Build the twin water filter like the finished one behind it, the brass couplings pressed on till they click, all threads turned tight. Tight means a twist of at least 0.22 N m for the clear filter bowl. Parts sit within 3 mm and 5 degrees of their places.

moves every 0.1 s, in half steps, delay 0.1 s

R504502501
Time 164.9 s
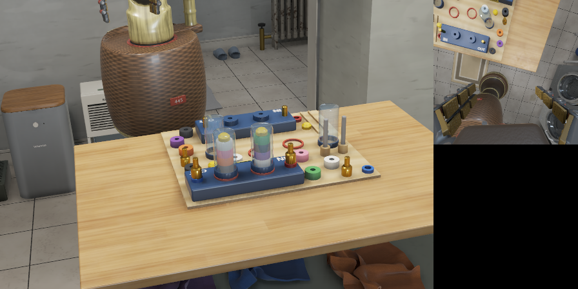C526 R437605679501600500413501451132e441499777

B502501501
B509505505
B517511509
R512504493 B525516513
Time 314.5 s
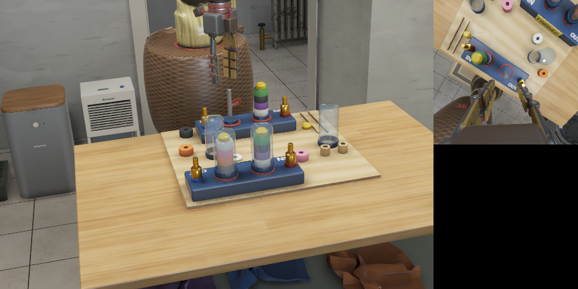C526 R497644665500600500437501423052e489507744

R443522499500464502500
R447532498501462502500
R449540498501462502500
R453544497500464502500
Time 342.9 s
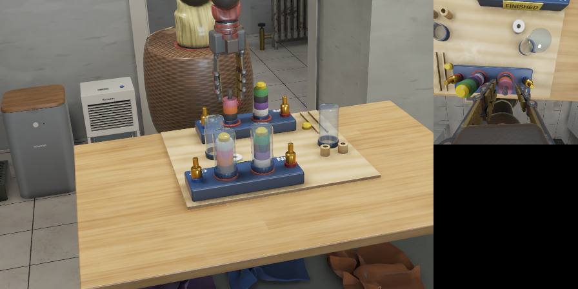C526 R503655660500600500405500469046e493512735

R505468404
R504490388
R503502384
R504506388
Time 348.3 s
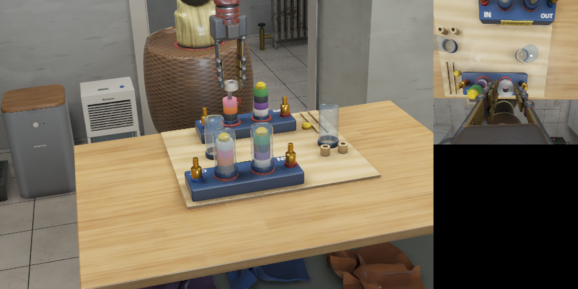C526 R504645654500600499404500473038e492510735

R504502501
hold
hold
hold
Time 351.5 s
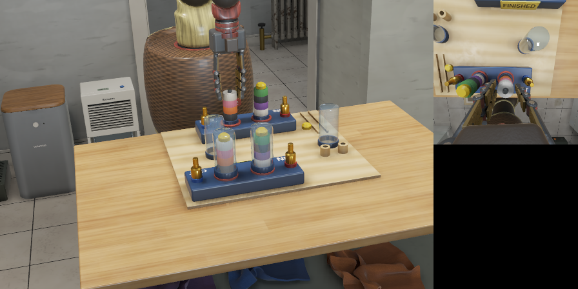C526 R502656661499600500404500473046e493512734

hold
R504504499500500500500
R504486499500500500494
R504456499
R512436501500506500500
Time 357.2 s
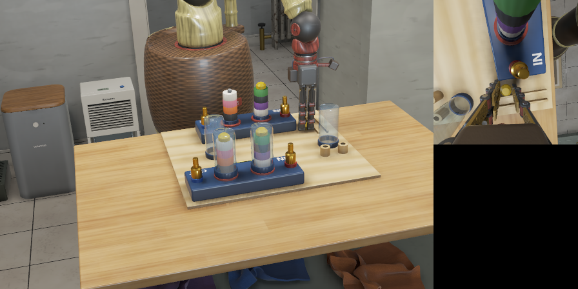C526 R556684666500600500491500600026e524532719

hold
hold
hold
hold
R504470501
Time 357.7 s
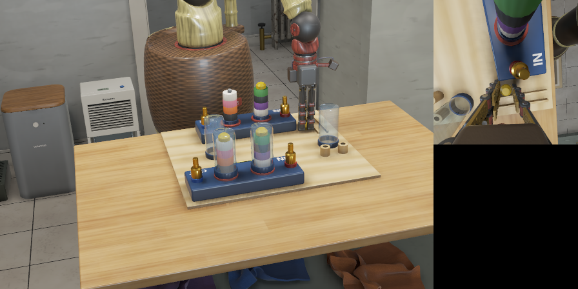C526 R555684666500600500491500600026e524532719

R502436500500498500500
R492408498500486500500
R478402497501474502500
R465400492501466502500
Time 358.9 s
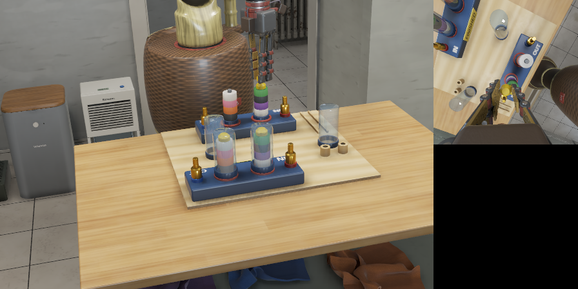C526 R521643659501600500435501576026e499510737

R421514485501464504500
R445514491500476502500
R466514494500490502500
R484510496
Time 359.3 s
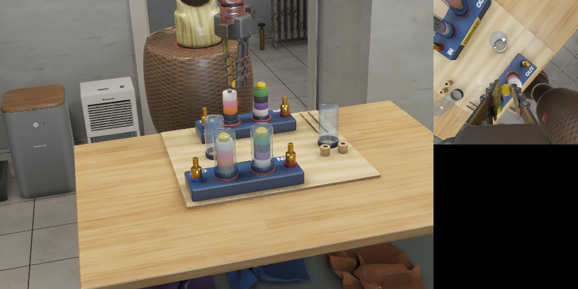C526 R506646656501600500420500560026e493510736

hold
hold
hold
hold
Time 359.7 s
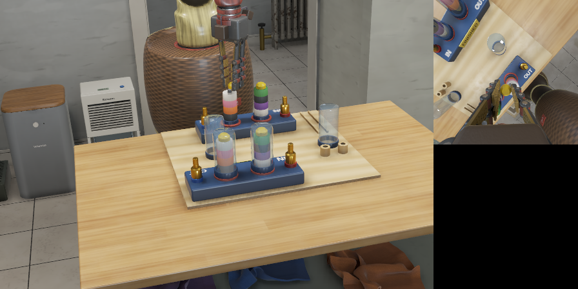C526 R504646655500600500420500560026e493510735

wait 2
R499506514
R491510527
R491514527
R496514517
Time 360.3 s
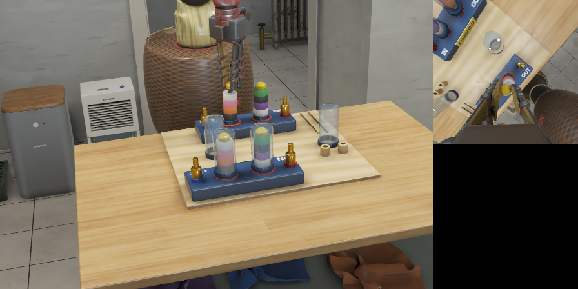C526 R503647659500600500420500560026e492510737

R501516506
R502516499
R502518499
R502518499
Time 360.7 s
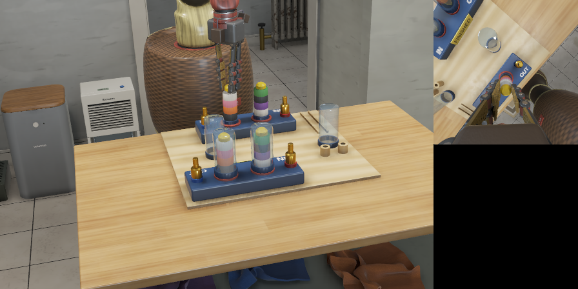C526 R502650660500600500420500560026e492510737

R502512500
R504508501
hold
hold
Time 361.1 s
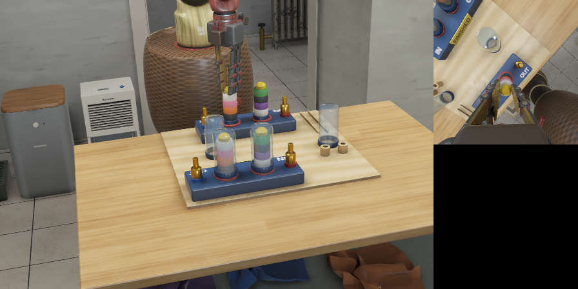C526 R502651660500600500420500560026e492511736

R504508501500500500510
R504508501500500500507
hold
hold
hold
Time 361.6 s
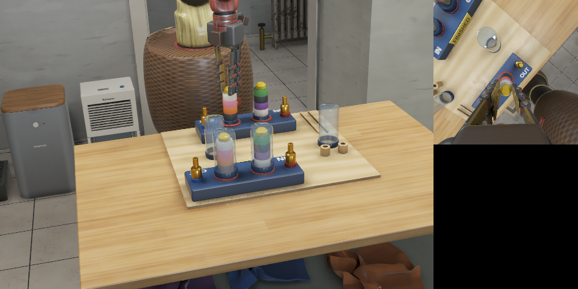C526 R502652660500600500420500560030e492511736

hold
hold
hold
R506470499500500500535
R513442497500496500500
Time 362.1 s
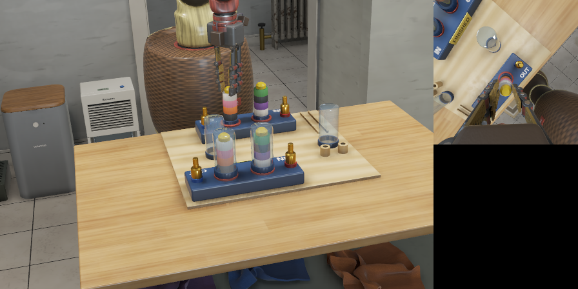C526 R502652660500600500420500560033e492511736

R547444483500482502500
R583474471501470502500
R609500458502462500500
R614514453502460500500
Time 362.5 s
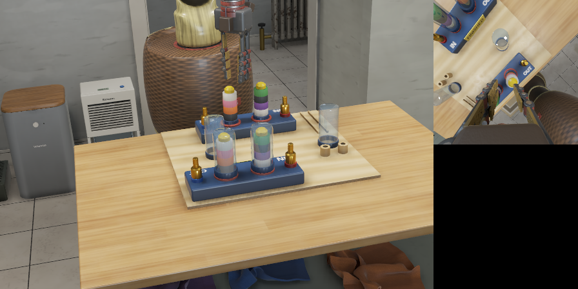C526 R510642658500600500414500551041e494509739

R612520455500460500500
R611518459500460500500
R610518463500460498500
R611518459499460498500
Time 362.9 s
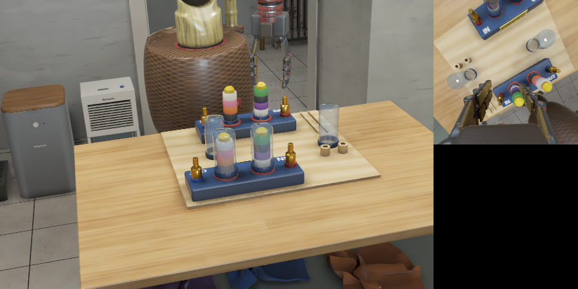C526 R533645649499600501403498524068e505515728

R611520457499460498500
R609520458500460498500
R597520464500460498500
R581520470499462498500
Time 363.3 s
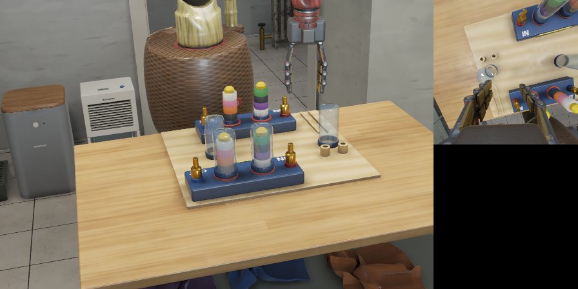C526 R556648642499600501400499495068e517523719

R554522480499476498500
R532522487
R516516494
hold
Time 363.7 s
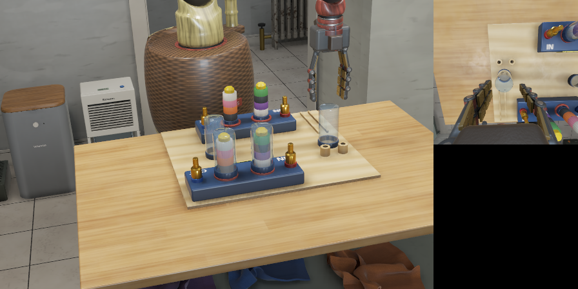C526 R568652637500600500403500477068e524530714

hold
hold
hold
hold
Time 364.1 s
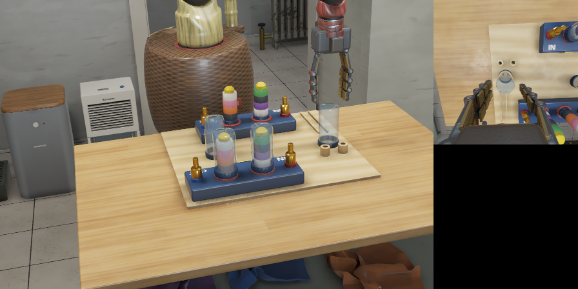C526 R568652637500600500403500478068e524530714

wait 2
R504530501
R503558503
R503576503
R504572499
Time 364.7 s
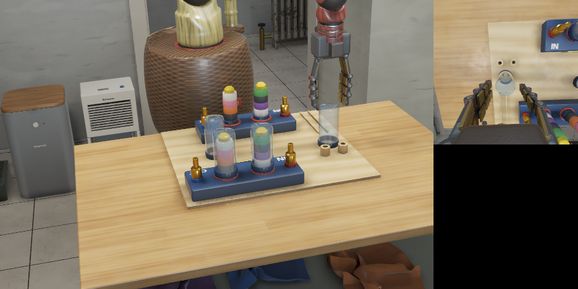C526 R568658638500600500403500478068e525532712

R504558501
R504540499
R504520501
R502510500
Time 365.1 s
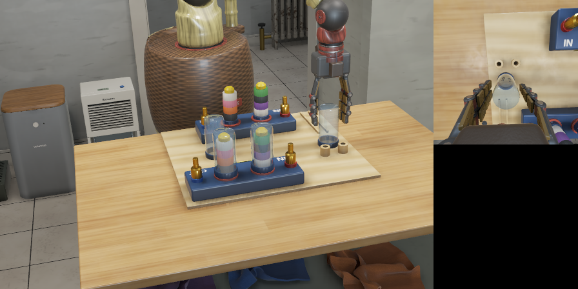C526 R569669637500600500403500478068e528538709

hold
hold
R504504499500500502482
hold
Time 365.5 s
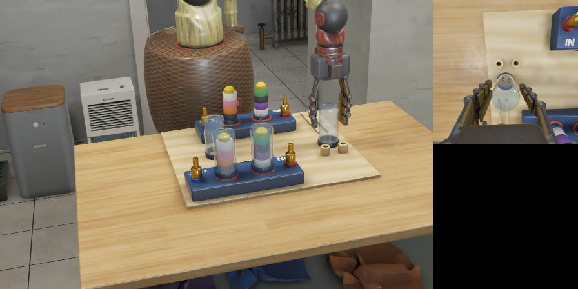C526 R568670638500600500403500478068e528538709

hold
hold
hold
hold
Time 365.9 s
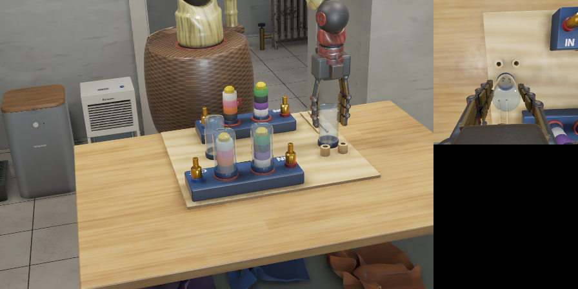C526 R569670638500600500403499478058e528538709

hold
hold
R492474508502494500496
R477444517502490500500
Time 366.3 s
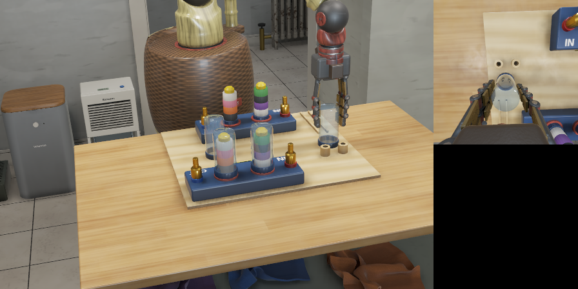C526 R568670638500600500403500478053e528538709

R463416526500486500500
R454410536500484500500
R452406538502482500500
R452410536501482502500
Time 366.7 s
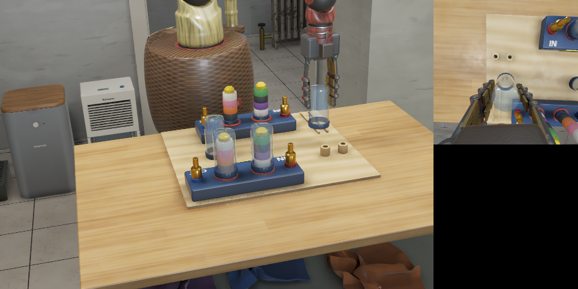C526 R561655643501600499405500469053e520526718

R460422529501482502500
R467436525501482502500
R477454517
R487470509501496502500
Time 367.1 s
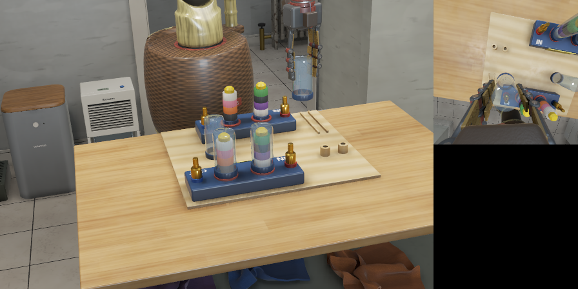C526 R551638649501600499410500456053e511515729

R495488505
hold
hold
R504502499
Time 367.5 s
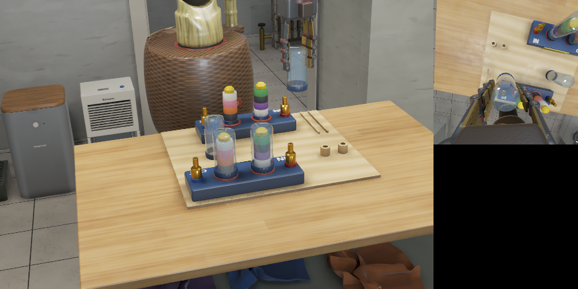C526 R549633651500600500411500455053e509513731

R500502502
R480498516500492500500
R457496533500484500500
R435494548500480500500
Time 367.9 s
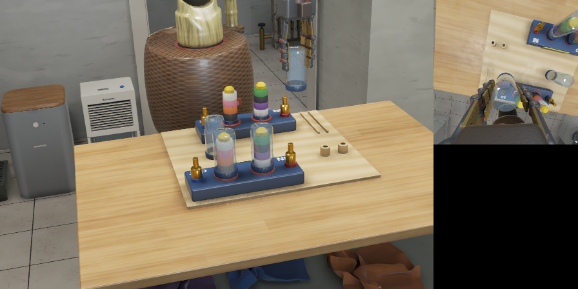C526 R547633652500600500412500453053e508512733

R425492556501482502500
R430494551501482502500
R445498542501482502500
R462502528
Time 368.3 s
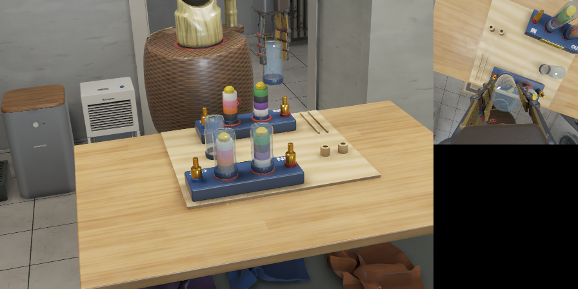C526 R531631662501600499419500441053e499507744

R477502517501496502500
R492500506
R501502502
hold
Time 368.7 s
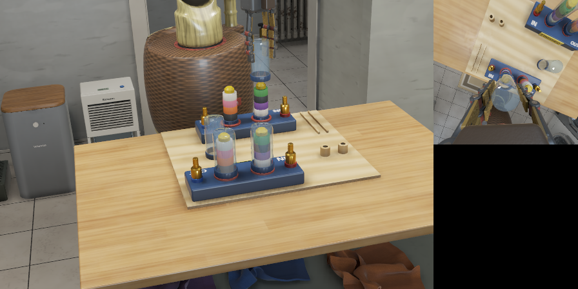C526 R525631666500600500422500437053e496505748

hold
hold
R504528499
R507554498
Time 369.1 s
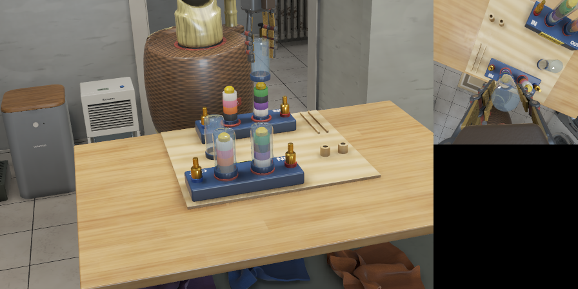C526 R525631666500600500422500437053e496505748

R507574498
R505578495
R504578499
R504572501
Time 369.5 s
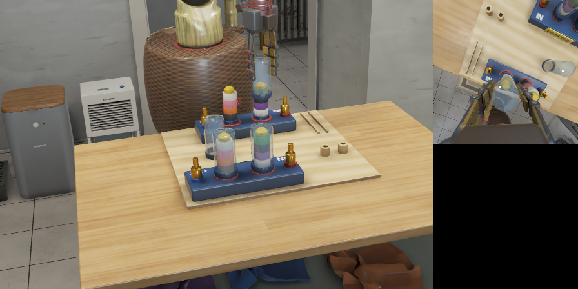C526 R525646666500600500422500437053e499509741

R504554501
R502538500
R502518499
R504508501
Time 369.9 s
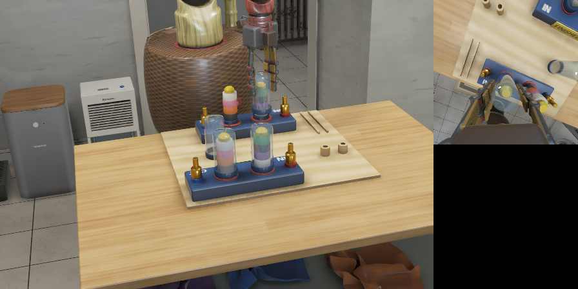C526 R525656666500600500422500437053e501513736

hold
hold
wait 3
R502506499
R502510499500502500500
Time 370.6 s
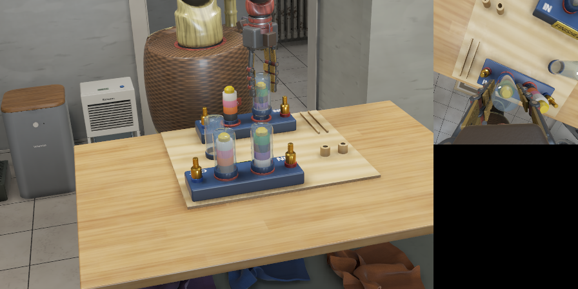C526 R525656666500600500422500437053e502513735

R502512499500516500500
R502510499500530500500
R504508499500538500500
R504510501500540500500
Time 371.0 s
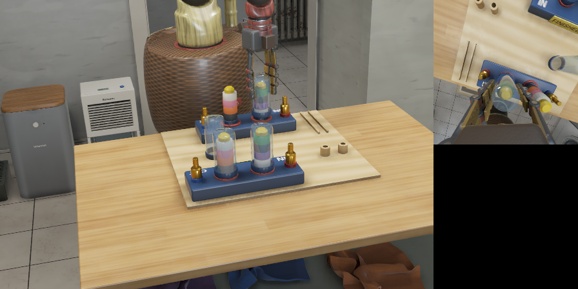C526 R525657666500600500416500446053e502514734

R504512501500540500500
R504512501502536500500
R507506498500524498500
hold
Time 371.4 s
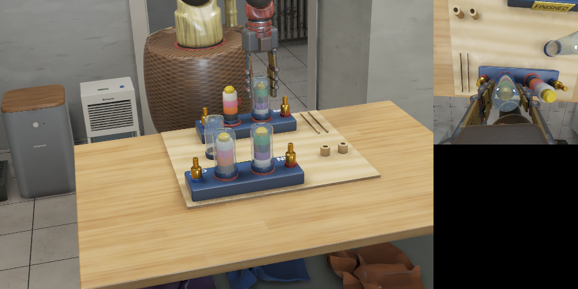C526 R525659666499600500404499472053e502514734

hold
R505506497500526500500
R505506497500556498500
R505506497499582498500
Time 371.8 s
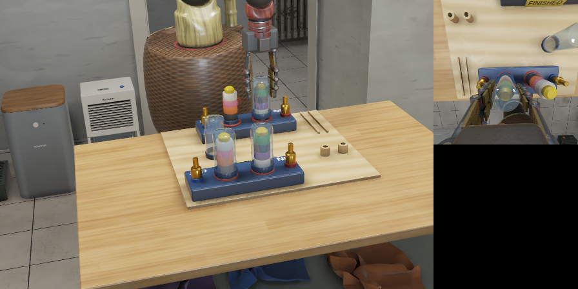C526 R525659666499600500402499482053e502514733

R505506497498596500500
R505506497498602500500
R505506497499604498500
R505504497499604498500
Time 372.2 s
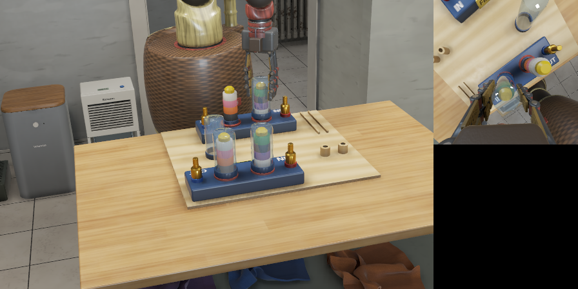C526 R525659666499600501411499546053e502514733

R504504499498604500500
R504504499498604500500
R504504499496604499500
R502504499496604499500
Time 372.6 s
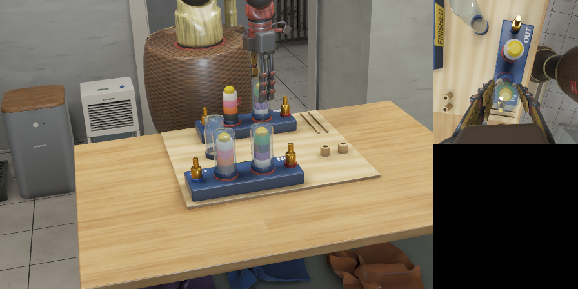C526 R525659666499600501466499594053e502514733

R502504499496604499500
R502504499498604500500
R502504499498602500500
R502504499498584501500
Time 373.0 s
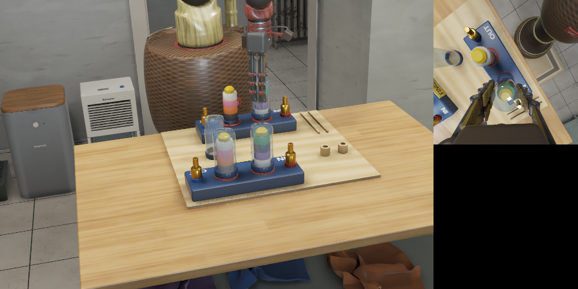C526 R525659666500600501540499592053e502514733

R502504499498562501500
R502502499498534501500
R502502499498514501500
hold
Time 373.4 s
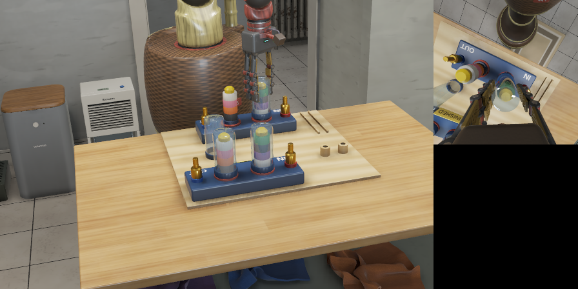C526 R525659666501600501577499564053e502514734

hold
R502504499500498502510
R502504499500498502508
hold
hold
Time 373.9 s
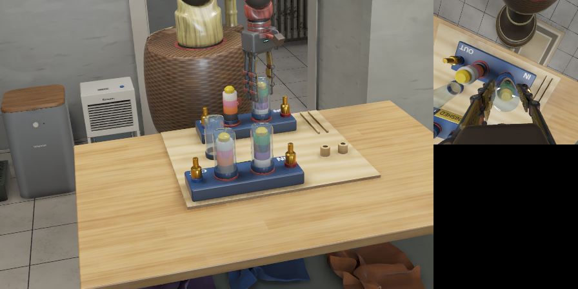C526 R525659666501600501578499563053e502514734

hold
hold
R506502501500496502500
R504502501500472502500
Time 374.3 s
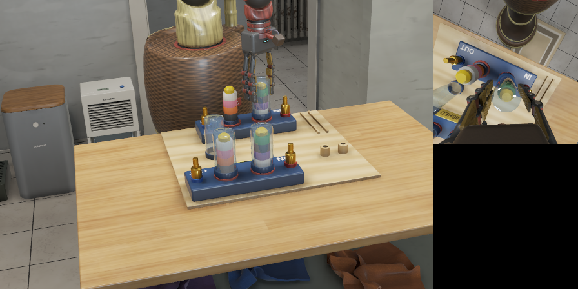C526 R524659666500600500577500563061e502514734

R504502499500444500500
R504502499502416500500
R504502499502398500500
R504504499501388502500
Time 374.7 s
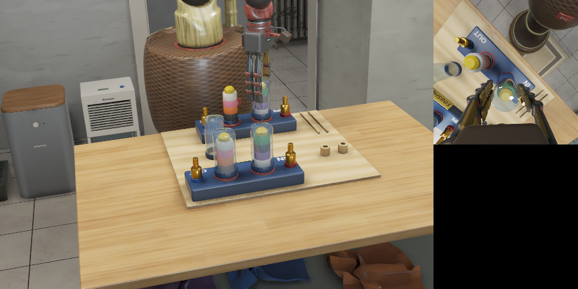C526 R525659666500600500541500591061e502514734

R502504499500388502500
R504502499500388500500
R504502499502388500500
R504502499502386500500
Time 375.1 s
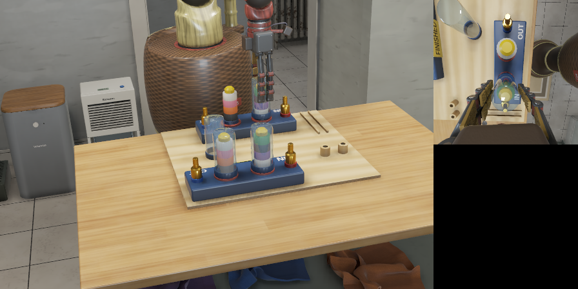C526 R525659666500600500462500593061e502514734

R504504499501386502500
R504504499500388502500
R504504499500388500500
R504502501502388500500
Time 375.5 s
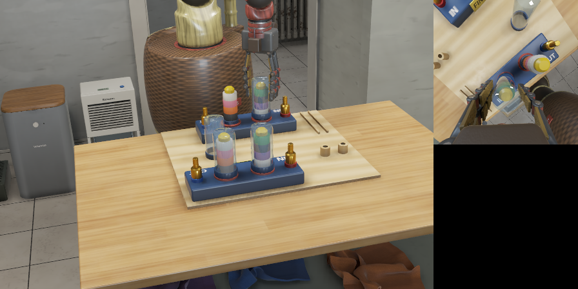C526 R525659666500600500407500536061e502514734

R504502499501388502500
R504502499500386502500
R504504499500386500500
R504504501502388500500
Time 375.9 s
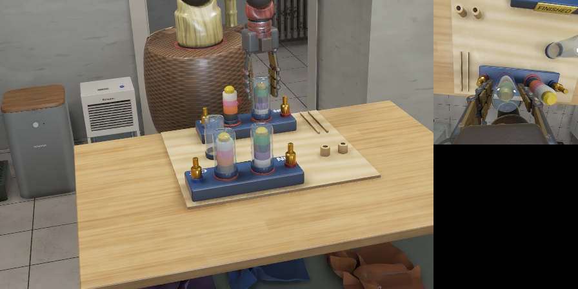C526 R525659666500600500410500456061e502514734

R504504501501388502500
R504502499500388502500
R504502499500388500500
R502502500502388500500
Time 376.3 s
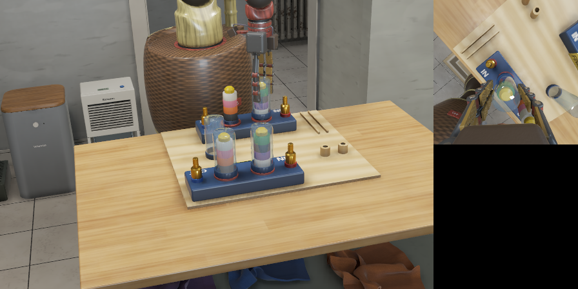C526 R525659666500600500471500404061e502514734

R502504500501386502500
R504504499500386502500
R504504499500388500500
R504502499500388500500
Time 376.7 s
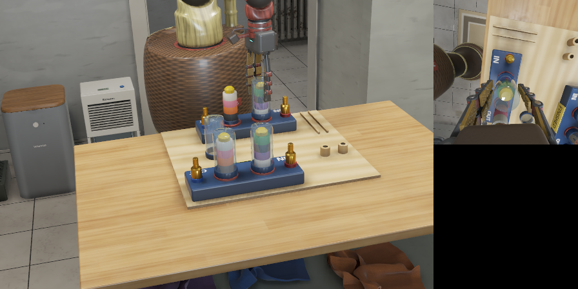C526 R525659666500600500550500413061e502514733

R504502499500388502500
R504502499501388502500
R504504501501390502500
R504504499502410500500
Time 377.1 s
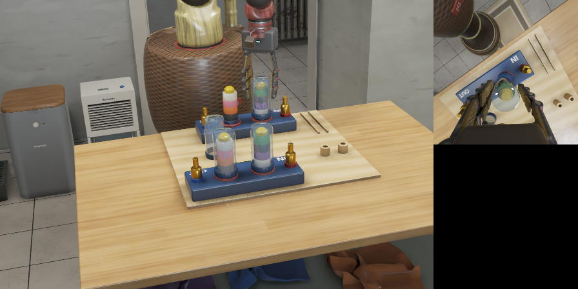C526 R525659666500600500597500477061e502514733

R504502501500436500500
R502502499500466500500
R502502500500488500500
R504504499
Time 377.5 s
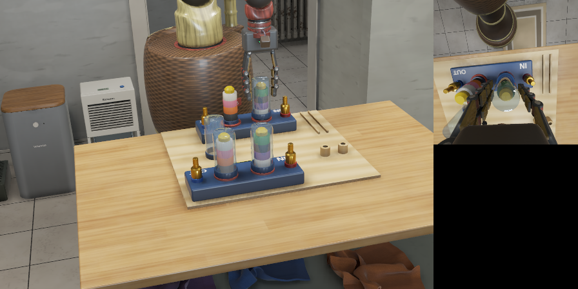C526 R525659666500600500599500517061e502514734

hold
hold
hold
R504502501500500500490
hold
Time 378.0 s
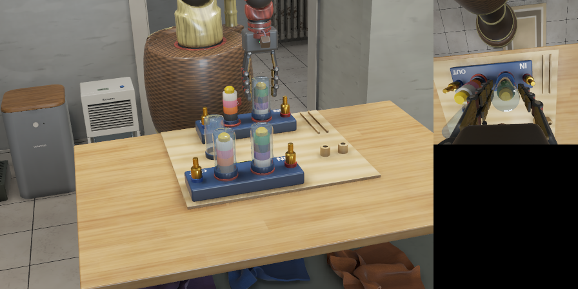C526 R525659666500600500599500516061e502514733

hold
hold
hold
hold
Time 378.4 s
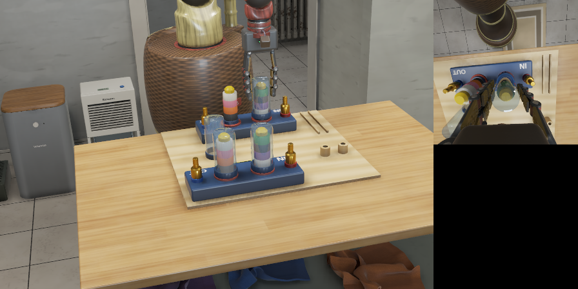C526 R525659666500600500599500517054e502514734

R504504499500514500500
R504504499500542500497
R504504499500570500497
R504504499500590500500
